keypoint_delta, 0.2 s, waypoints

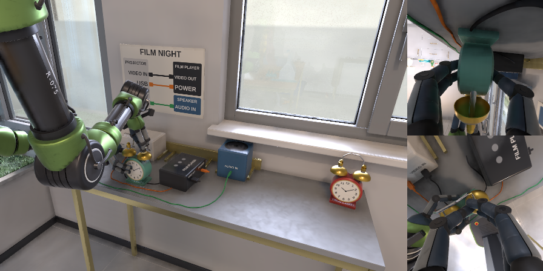R -217 423 899, 19 97 16, 69 -1 -73, 0, tips 0 -9 143, 12 -7 140, -12 10 145. L -264 512 920, 84 41 -35, 39 0 92, 44, tips 0 30 145, 12 -30 146, -12 -30 146. Base. Camera 578, 1 38 92, 100 -2 0

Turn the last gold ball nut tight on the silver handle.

R502502499500500502500500502t500498500i500505502m500502500 L500503499493502489505502516t500473491i500523493m500523493 B500501500
